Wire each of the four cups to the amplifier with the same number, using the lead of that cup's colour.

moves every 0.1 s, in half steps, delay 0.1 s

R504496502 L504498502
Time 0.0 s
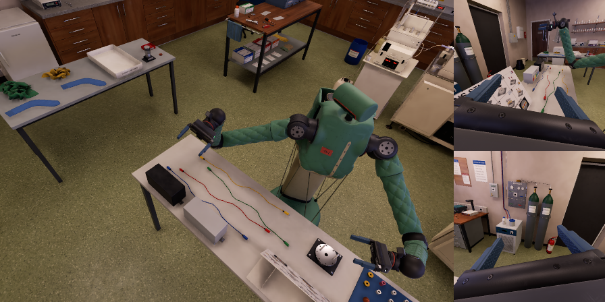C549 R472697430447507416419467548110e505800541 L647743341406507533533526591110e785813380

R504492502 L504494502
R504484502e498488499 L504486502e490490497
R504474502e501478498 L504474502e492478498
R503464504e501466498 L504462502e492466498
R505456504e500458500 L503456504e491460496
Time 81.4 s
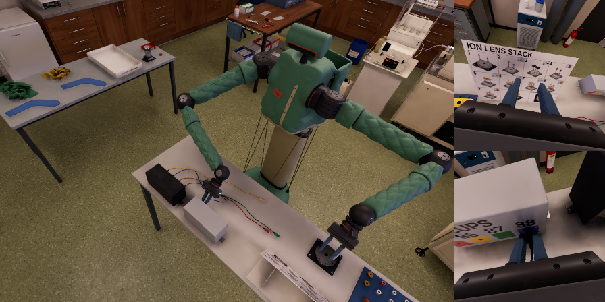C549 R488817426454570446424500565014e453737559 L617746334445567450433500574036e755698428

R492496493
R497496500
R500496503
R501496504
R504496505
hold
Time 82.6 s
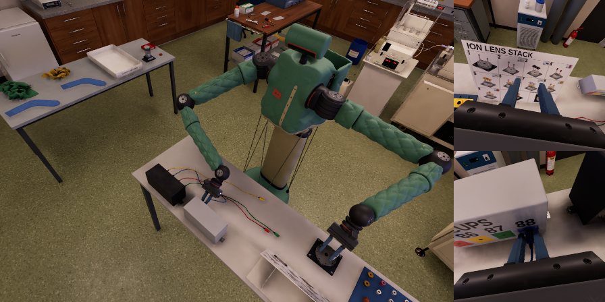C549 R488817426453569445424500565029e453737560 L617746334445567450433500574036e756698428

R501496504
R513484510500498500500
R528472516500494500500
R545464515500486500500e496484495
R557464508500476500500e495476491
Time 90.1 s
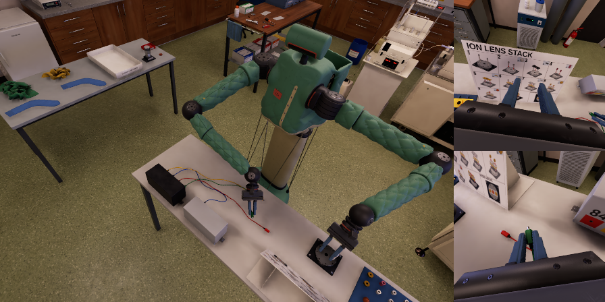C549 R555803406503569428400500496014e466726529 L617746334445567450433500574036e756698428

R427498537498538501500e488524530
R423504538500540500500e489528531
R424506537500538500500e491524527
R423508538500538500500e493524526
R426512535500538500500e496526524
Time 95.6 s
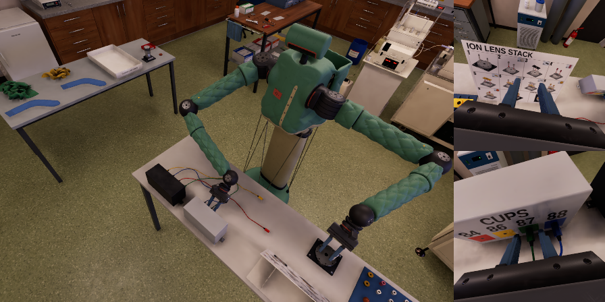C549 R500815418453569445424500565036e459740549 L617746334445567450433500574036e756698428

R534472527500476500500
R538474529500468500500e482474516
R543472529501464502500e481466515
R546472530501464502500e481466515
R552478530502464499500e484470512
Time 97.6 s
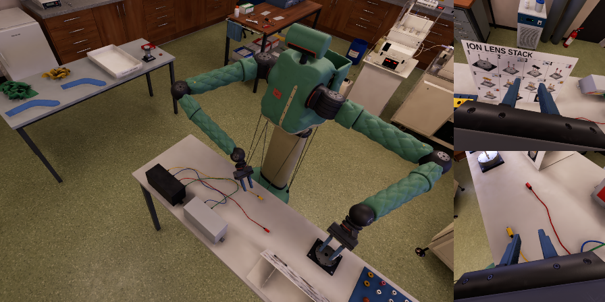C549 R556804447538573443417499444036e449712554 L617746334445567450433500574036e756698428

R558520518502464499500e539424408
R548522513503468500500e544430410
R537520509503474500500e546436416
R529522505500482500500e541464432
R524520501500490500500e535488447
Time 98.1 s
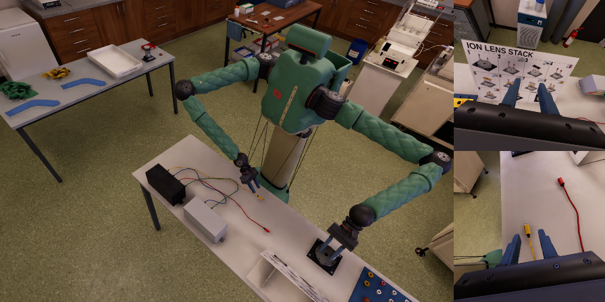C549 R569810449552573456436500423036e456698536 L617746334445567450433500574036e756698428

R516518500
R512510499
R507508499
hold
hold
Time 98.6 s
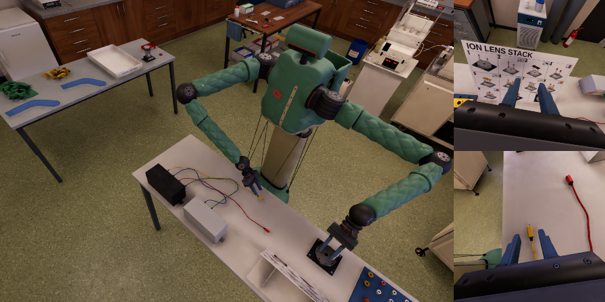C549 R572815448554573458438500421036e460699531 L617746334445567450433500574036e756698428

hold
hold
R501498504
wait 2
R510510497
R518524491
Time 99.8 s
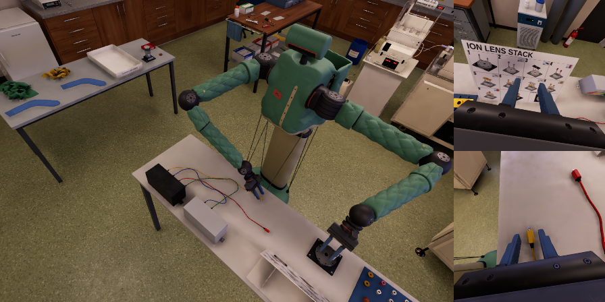C549 R577823445554573458438500421036e463709528 L617746334445567450433500574036e756698428

R502508503e514498482
hold
R500500503
hold
R500498503500502500464
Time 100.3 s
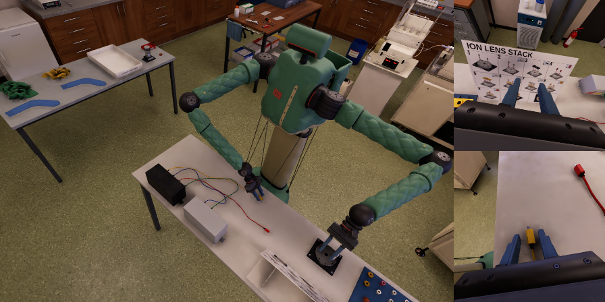C549 R577825445554573458438500422036e464711528 L617746334445567450433500574036e756698428

hold
R501498504500500500500
hold
hold
hold
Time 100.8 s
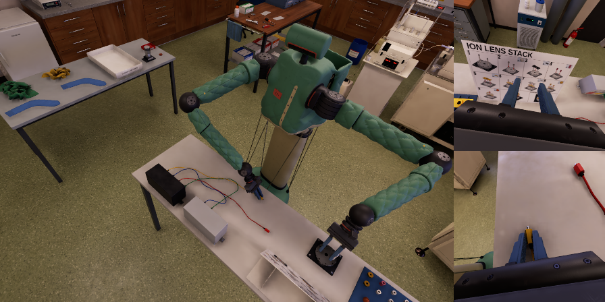C549 R577825445553573458438500422014e463712528 L617746334445567450433500574036e756698428

R498480501500502500500
R496464501500506500500
R492456499500516500500
R489456496500524500500e480536539
R480454490498532501500e480550546
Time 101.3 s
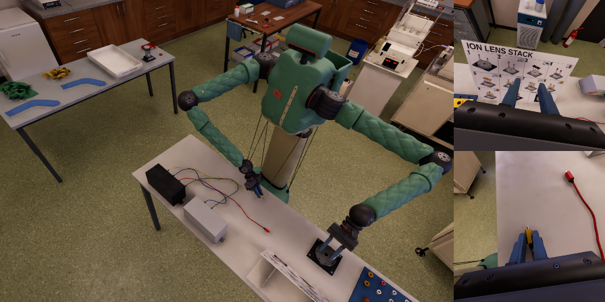C549 R576819444549574454431500427014e461712532 L617746334445567450433500574036e756698428

R469454486497536500500e483550546
R461456483499540498500e485548545
R457460481500540500500e490542536
R453464479500538500500
R449470477498538501500
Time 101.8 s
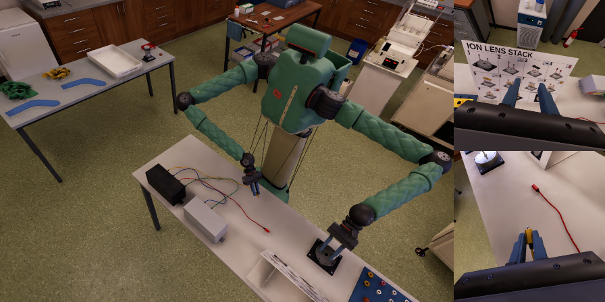C549 R566808440531574440411500454014e455724546 L617746334445567450433500574036e756698428

R447476478498538501500e502534516
R447480478500540500500e505530509
R446484476500538500500e508528504
R444490478498538501500e510528500
R443494476498540501500e512528496
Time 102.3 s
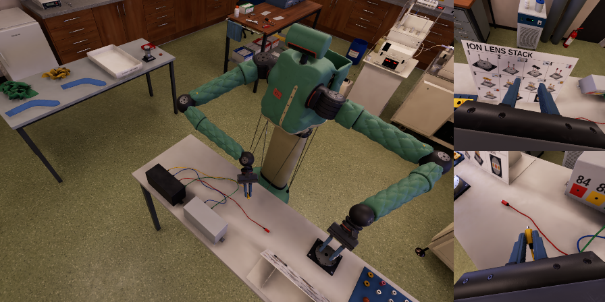C549 R551803433508574433401500488014e455733552 L617746334445567450433500574036e756698428

R443496476500538500500e514526492
R446500476500538500500e516524488
R444504478498538501500e518524484
R447508478498538501500
R445510479500538500500
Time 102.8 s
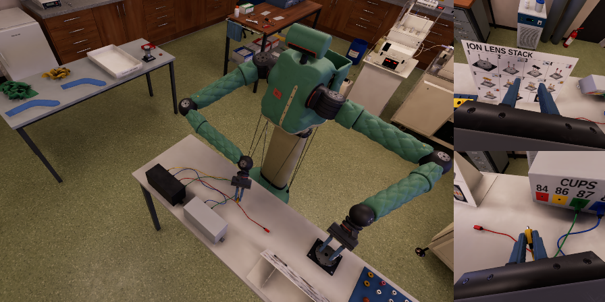C549 R536804426484573434403500524014e458739551 L617746334445567450433500574036e756698428

R445514479500540500500
R448518480500538503500e528526471
R454520480500538503500e530524467
R455522479500536500500e531526468
R458528479500530500500
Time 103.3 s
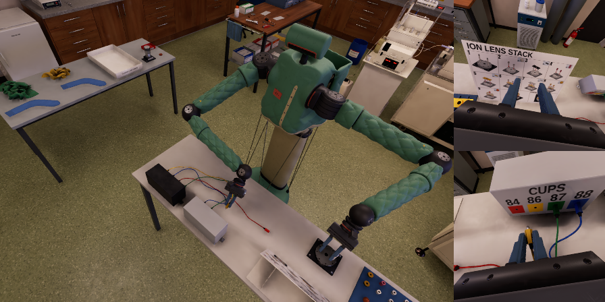C549 R522809419462574444417500556014e463747547 L617746334445567450433500574036e756698428

R463526478498520501500
R468524479
R475518481500502500500
R483510485
R489504489
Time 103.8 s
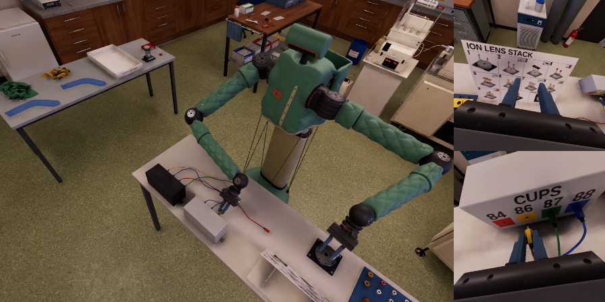C549 R514816413455573449425500566014e467751544 L617746334445567450433500574036e756698428

R493500495
R496498498
R498498501
hold
hold
R493498498
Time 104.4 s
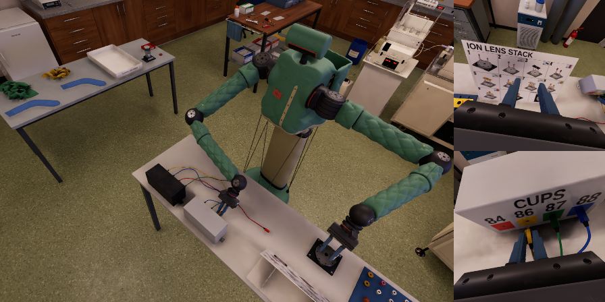C549 R512817411455573449425500566014e468752543 L617746334445567450433500574036e756698428

R488498494
R489496493
R492496496
R492498496
R492498493e508494484
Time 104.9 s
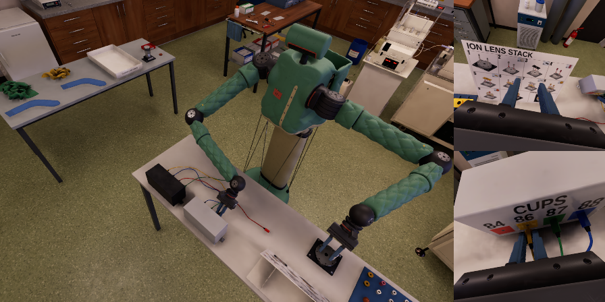C549 R510817409455573449425500566014e468751543 L617746334445567450433500574036e756698428

R490496490
R484496487
R482496484
R480496480
R481496482
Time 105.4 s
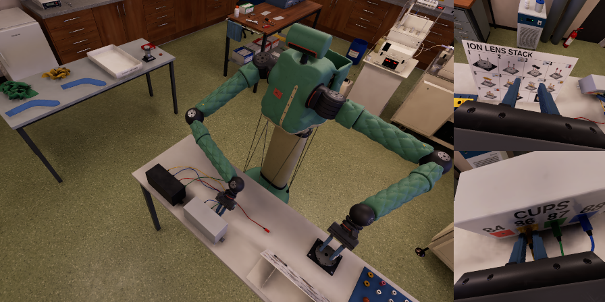C549 R509817408456575450425499566014e468750541 L618745334445567450433500574036e755698428

R483496485
hold
hold
R489496493
R496496501
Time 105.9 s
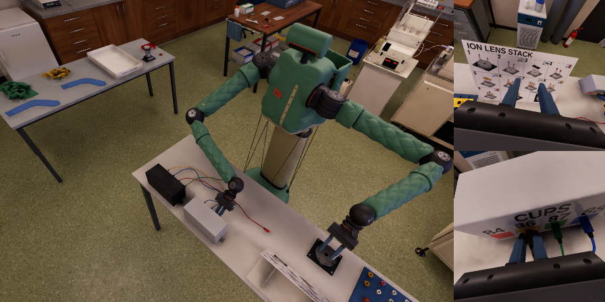C549 R508817407456575451425499566014e469750541 L618746334445567450433500574036e755698428

R498496504
R502496506
hold
hold
R502496506498500501522
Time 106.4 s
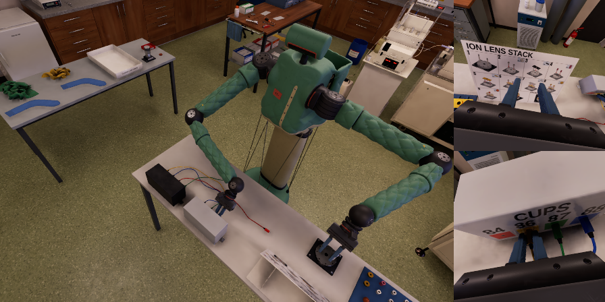C549 R508817407455574449425500566014e468750542 L617746334445567450433500574036e756698428

hold
hold
hold
R505492506500498500500
R513480513500496500500
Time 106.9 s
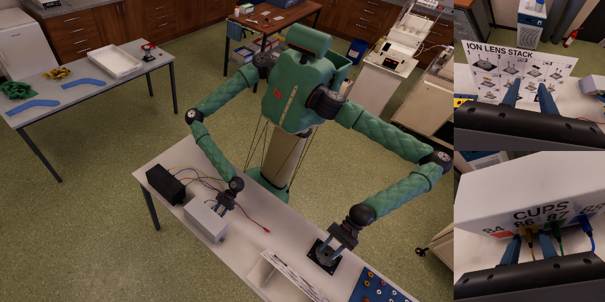C549 R509817408455573449425500566036e468751542 L617746334445567450433500574036e756698428

R521470517500488500500
R528468516499478498500
R536470513499472498500e484476505
R540470509498468501500e486472501
R546470507498464501500e487472500
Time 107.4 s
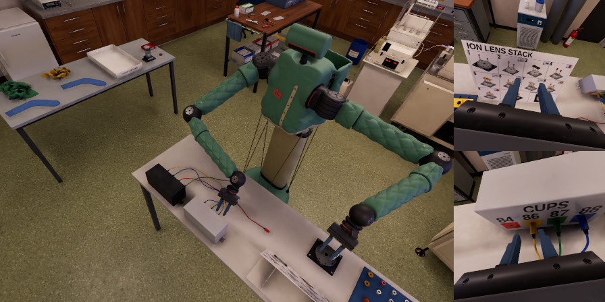C549 R515811411463573443416500554036e464747545 L617746334445567450433500574036e756698428

R549474504499462498500e489474499
R554474501499462498500e492476493
R554478498499464498500e496476488
R555482495499464498500e499476483
R556486494497462500500e501474479
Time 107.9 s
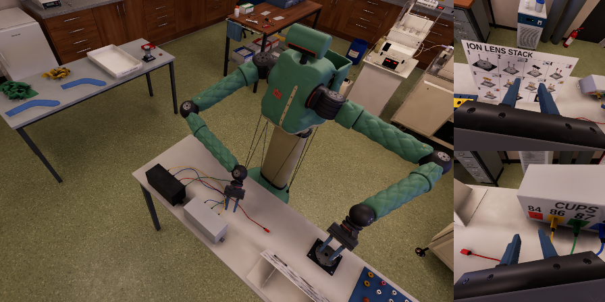C549 R528805411484572433403501524036e460739546 L617746334445567450433500574036e756698428

R556488494497462500500
R555488492499462498500
R557494491499464498500
R557496488499464498500e512464460
R554498488500462500500e514454453
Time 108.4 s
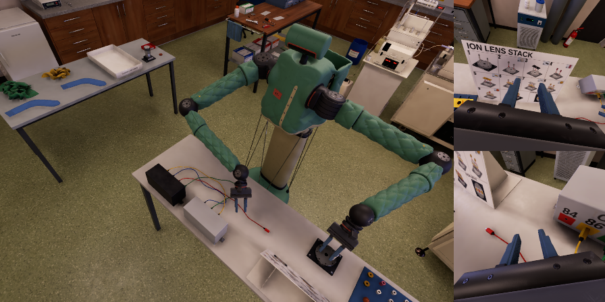C549 R543803408508571430401501489036e460732541 L617746334445567450433500574036e756698428

R554500488498462501500e518448448
R554504488499464498500e524444440
R554504488499464498500e529434434
R553508486499462498500e539420423
R551512488500462500500e555404408
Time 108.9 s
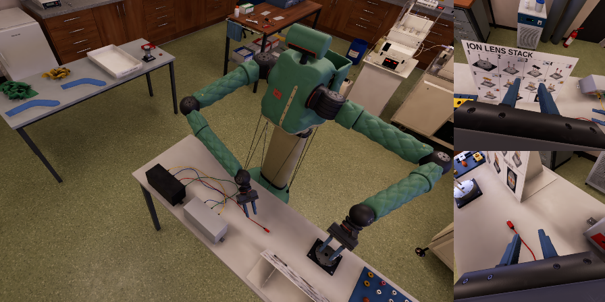C549 R558804404532571437410501456036e464719529 L617746334445567450433500574036e756698428

R545512490500466500500e569384400
R535510496500476500500e575386405
R529508498497482500500e589378407 Le491496489
R527510499497484500500e622362394
R519504498500484500500e658346383
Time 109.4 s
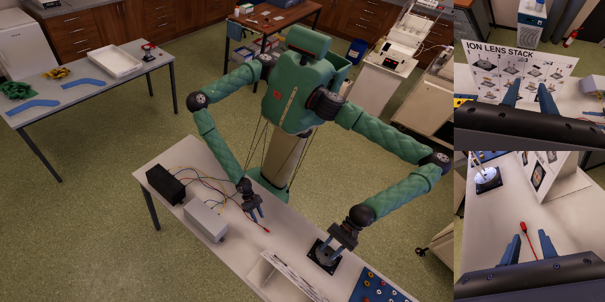C549 R568808400548570447425501434036e477695510 L618746334445567450433500574036e756699428

R516512500500482500500e667380392
R523512497498478501500e642430416
R525518496501484502500e589488448
R519518495501490502500e549518469
R512516499e526526482
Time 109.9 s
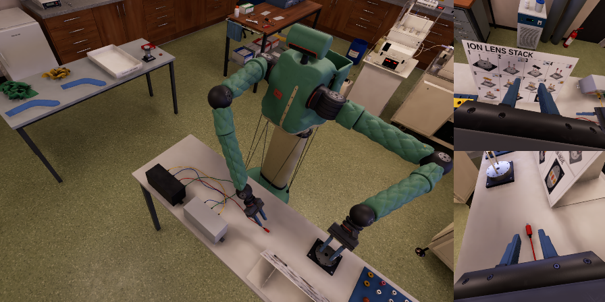C549 R574812398556569455437500423036e505672491 L618746334445567450433499574036e755698428

R507510499e520528484
R507506502e517524486
R507502502e520516487
Re519510488
hold
